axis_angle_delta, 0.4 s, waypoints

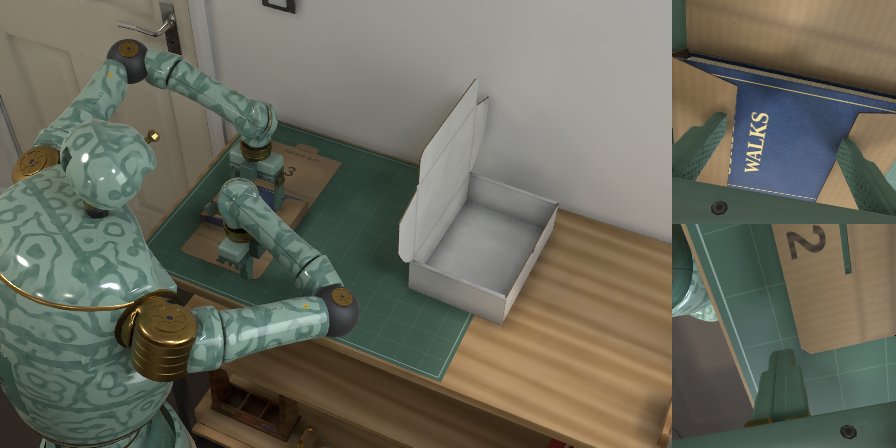R 377 -14 859, -2 1 -100, 89 45 -2, 0. L 512 159 860, -11 -5 -99, 46 -89 -1, 97. Base. Camera -150 -1126 2269, 39 57 -72, 81 -58 -2

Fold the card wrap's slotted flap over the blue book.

right position: 0.0 0.0 -2.9; rotation: -0.08 -0.35 0.93 1.9
left position: -0.3 0.1 -1.2; rotation: -0.44 0.90 0.00 0.9; gripper: 9.7
base: 0.0 0.0 0.0
